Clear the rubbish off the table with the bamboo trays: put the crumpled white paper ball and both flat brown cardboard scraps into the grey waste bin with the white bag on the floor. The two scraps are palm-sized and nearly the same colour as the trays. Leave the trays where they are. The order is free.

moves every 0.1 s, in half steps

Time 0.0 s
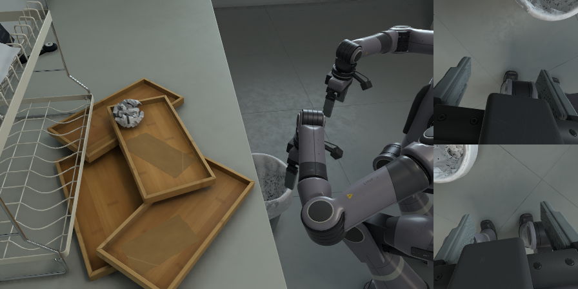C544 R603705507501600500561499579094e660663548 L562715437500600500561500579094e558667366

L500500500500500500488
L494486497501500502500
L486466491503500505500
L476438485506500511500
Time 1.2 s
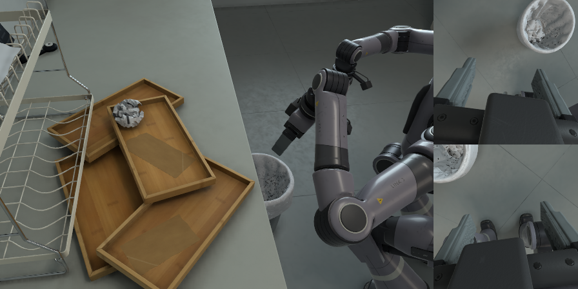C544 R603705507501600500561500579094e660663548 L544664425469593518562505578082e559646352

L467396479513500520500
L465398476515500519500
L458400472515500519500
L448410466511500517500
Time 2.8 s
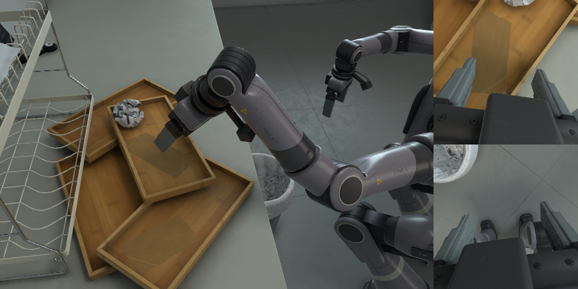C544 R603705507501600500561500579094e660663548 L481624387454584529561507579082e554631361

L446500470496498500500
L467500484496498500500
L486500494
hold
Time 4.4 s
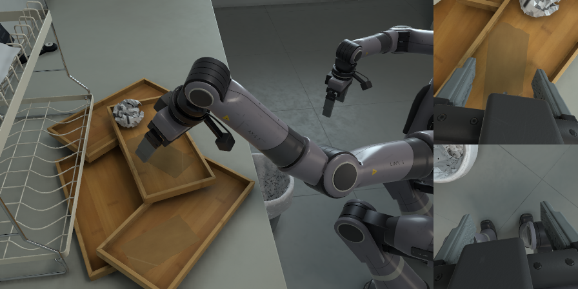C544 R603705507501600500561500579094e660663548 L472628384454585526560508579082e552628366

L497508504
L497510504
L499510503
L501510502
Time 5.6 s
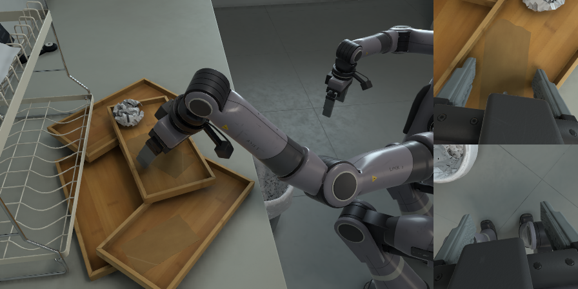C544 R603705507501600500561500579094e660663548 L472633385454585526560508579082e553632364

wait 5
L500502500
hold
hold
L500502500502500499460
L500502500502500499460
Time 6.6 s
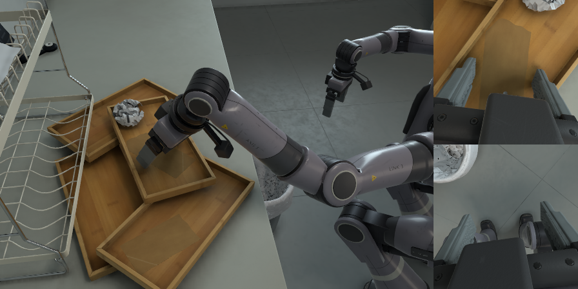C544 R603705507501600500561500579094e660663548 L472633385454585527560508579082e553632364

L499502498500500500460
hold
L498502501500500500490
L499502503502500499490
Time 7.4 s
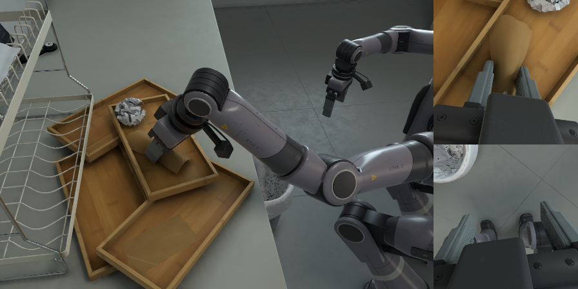C544 R603705507501600500561500579094e660663548 L472633385455585526561508579037e553631365

L498502501500500500490
L498502501500500500490
L500502500500500500490
L500502500500500500490
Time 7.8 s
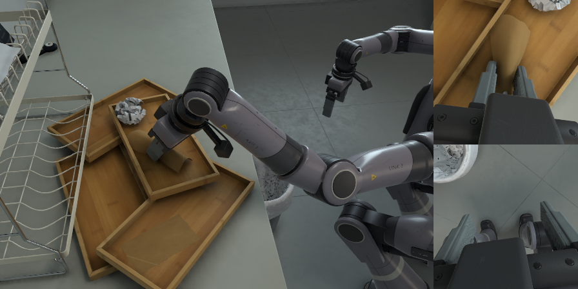C544 R603705507501600500561500579094e660663548 L472633385455585526561508579027e553631365

L500502500500500500490
L498502501500500500490
L497502499500500500491
L499502498500500500491
L500502500500500500491
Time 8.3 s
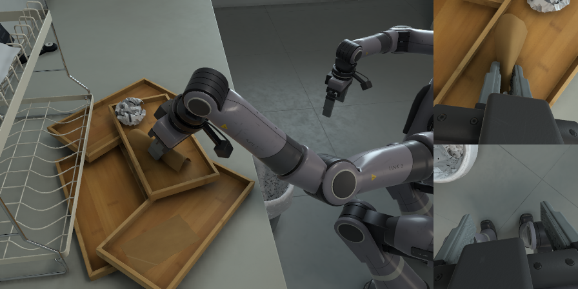C544 R603705507501600500561500579094e660663548 L472633385454585526561508579018e553631365

hold
L498502501500500500494
L497502499500500500495
hold
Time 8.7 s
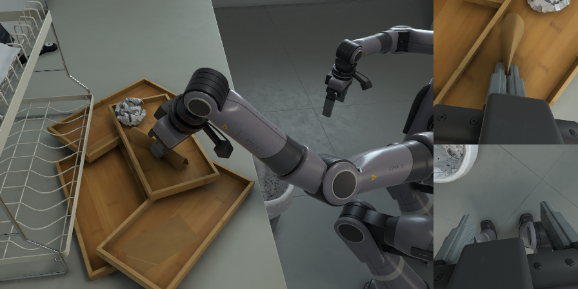C544 R603705507501600500561500579094e660663548 L471633385454585526561508579006e553631365

hold
hold
hold
hold
hold
hold
hold
hold
hold
hold
L500504500
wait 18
L498494501
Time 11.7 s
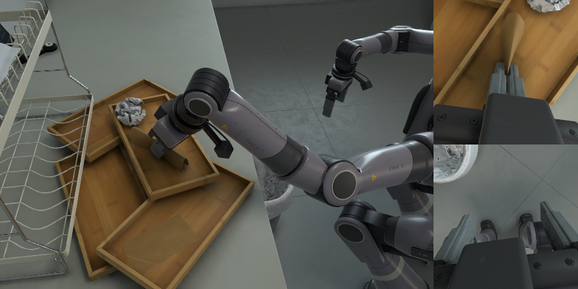C544 R603705507501600500561500579094e660663548 L472633385454585526561508579006e553632364

L500482500
L508462498
L514452493
L514456493
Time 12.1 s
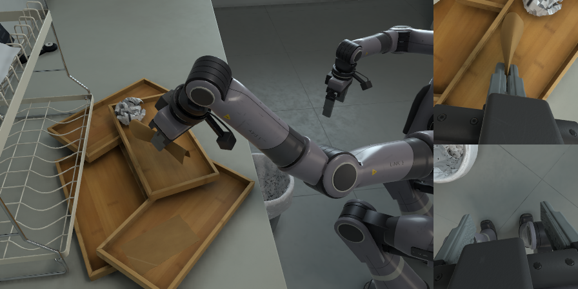C544 R603705507501600500561500579094e660663548 L473626384454585527561508579006e552627367

L510470493
L504484495
hold
hold
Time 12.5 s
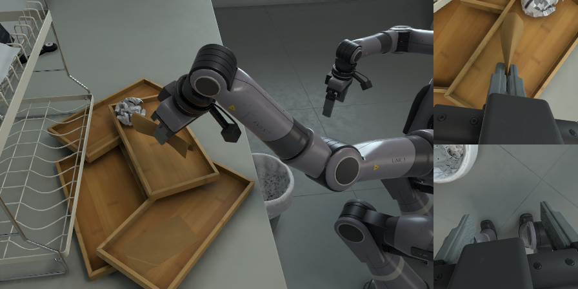C544 R603705507501600500561500579094e660663548 L474622383454585527561508579006e553624368

hold
L520496512500502500500
L542494528502504499500
L565494543502508499500
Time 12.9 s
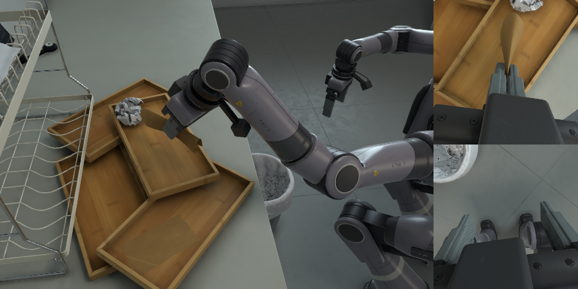C544 R603705507501600500561500579094e660663548 L481621387455585528562507578006e553627365

L582494554501510497500e513524460
L591500561502510495500e521512450
L590508564502512495500e519504458
L587516567502512495500e516512469
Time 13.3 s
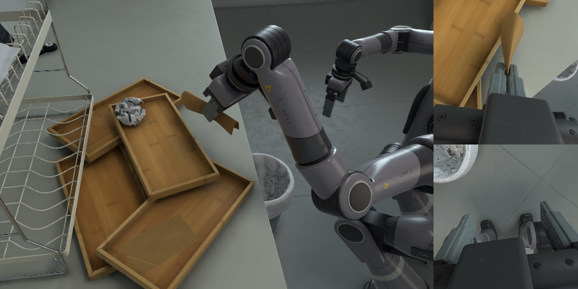C544 R603705507501600500561500579094e660663548 L500622401459586531568506573006e556631356

L586522570503512496500
L580532571503510496500
L576538571503510496500
L569546572503510496500
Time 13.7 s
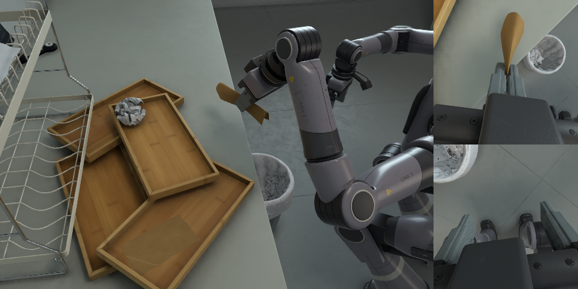C544 R603705507501600500561500579094e660663548 L517629416463586535574505568006e558634353

L564554570501510497500
L558562571501510497500
L553568571501510497500
L547572568502510499500
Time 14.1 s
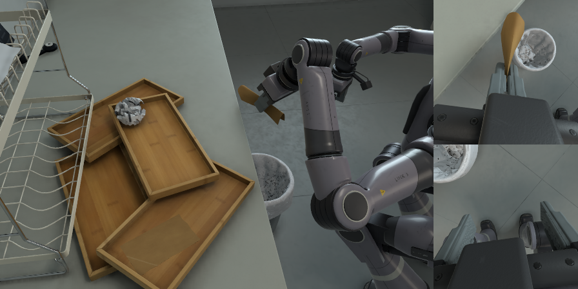C544 R603705507501600500561500579094e660663548 L527641430466586537577504563006e557638354

L543574565502508499500e494516510
L538580564499506498500
L534580561500506500500
L532586560500508500500
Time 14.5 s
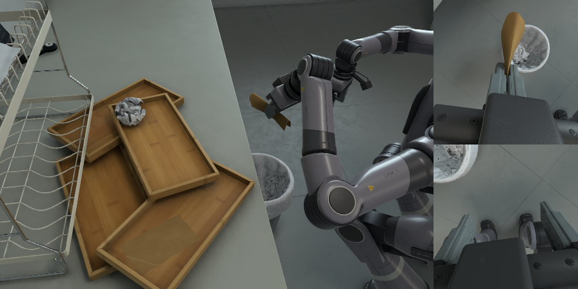C544 R603705507501600500561500579094e660663548 L537661446468586539581504559006e555643359

L527588556499506498500
L522590551499504498500
L522592550499504498500
L519594549499504498500
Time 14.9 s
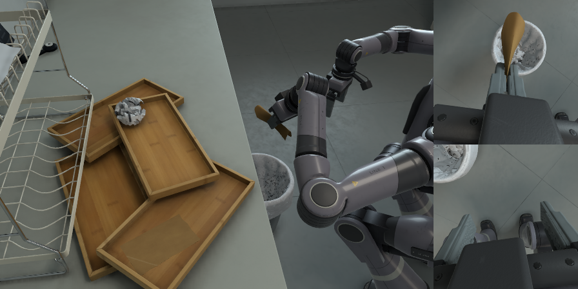C544 R603705507501600500561500579094e660663548 L541681458470587539583503556006e553651366

L512594545499502498490
L509598543498502496500
L505600540496502497500
L504600538496502497500
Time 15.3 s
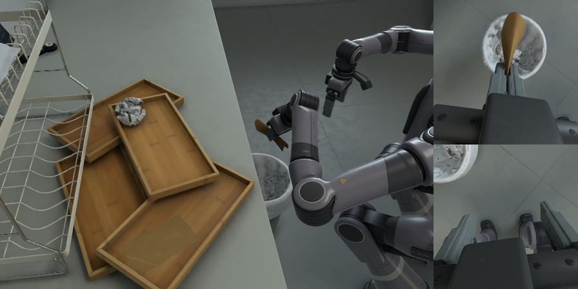C544 R603705507501600500561499579094e660663548 L543700466473588538584503555006e553662374

L501600536
L498600535499500498500
L496600531496500497500
L496602531496500497500
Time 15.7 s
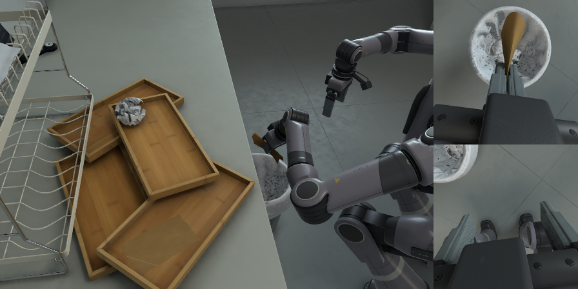C544 R603705507501600500561499579094e660663548 L543725475475590535584502554006e556672382

L494602532496500497500
L494602532496500497500
L493600531496500497500
L495602530496500497500e526532554
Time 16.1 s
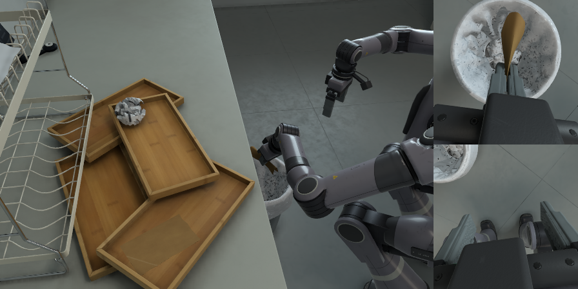C544 R603705507501600500561499579094e660663548 L542748482477592533584502554006e561681393

L495596530e527528556
L494572523499498498500e522522547
L496544513499498498540
L497518506500500500540
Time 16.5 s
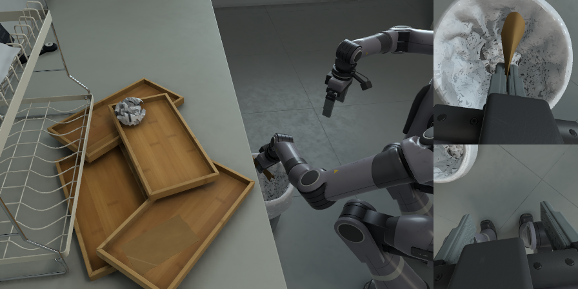C544 R603705507501600500561499579094e660663548 L541762486478592532584501554006e566686403

L498504501500500500540
L500500500500500500540
L500500500500500500540
L500500500500500500540
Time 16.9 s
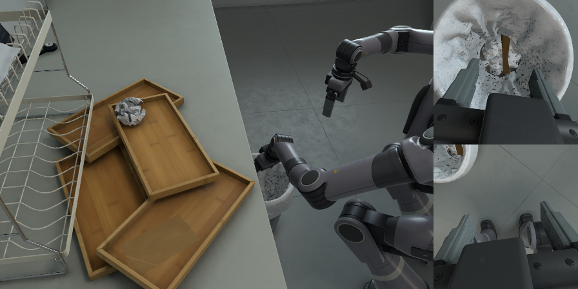C544 R603705507501600500561500579094e660663548 L541762487478592532584501554085e566686403

L498500501500500500522
hold
L500498500
hold
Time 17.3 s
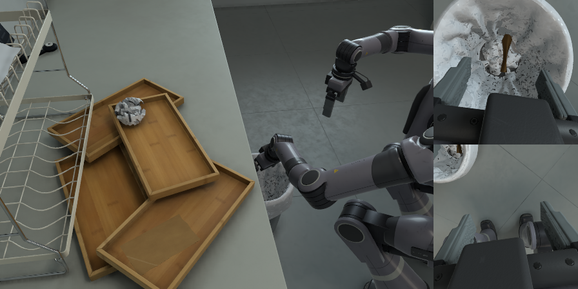C544 R603705507501600500561500579094e660663548 L541762487478592532584501554094e566686403

hold
hold
L500480491500498500488
L501454479
L502428470501496502500
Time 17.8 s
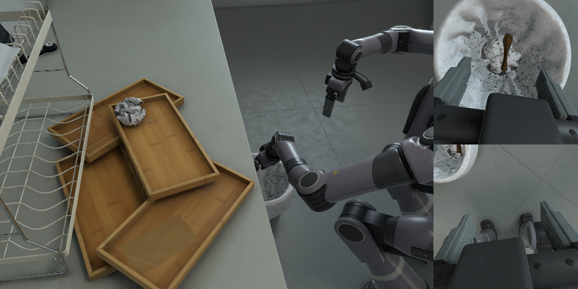C544 R603705507501600500561500579094e660663548 L541757484478592532584501555094e564685399

L506412463502494504500
L505404459504496503500
L505404457503496501500e476460445
L505402457501494502500e477456451
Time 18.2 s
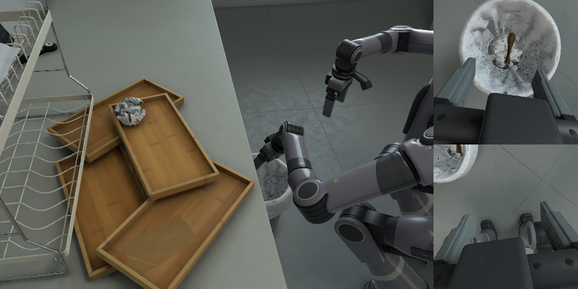C544 R603705507501600500561500579094e660663548 L543737476475591533581501558082e559677386

L505402459501494502500
L505402459503494501500
L505402459503494501500
L503402458501494502500
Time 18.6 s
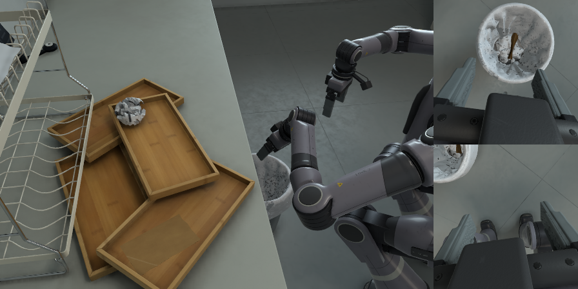C544 R603705507501600500561500579094e660663548 L544715466472590534579502562082e555669376

L503402458501494502500
L499400455501494502500
L496402454501492502500
L496402453503490501500e497446463
